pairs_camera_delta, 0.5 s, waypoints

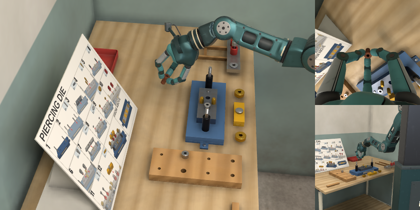R 29 -89 1550, -41 60 69, 91 20 36, 15, tips 0 -15 152, 15 8 152, -13 7 152. Base. Camera 1849, 0 -76 -66

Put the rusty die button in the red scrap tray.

position x=-41 y=+3 z=+18 rotation rx=-1.3 ry=+2.2 rz=+6.7 grip=-14 thumb thumb_x=+0 thumb_y=+11 thumb_z=-5 index index_x=-12 index_y=-9 index_z=-7 middle middle_x=+10 middle_y=-5 middle_z=-6 | base forward=+0 left=+0 turn_left=+0.0
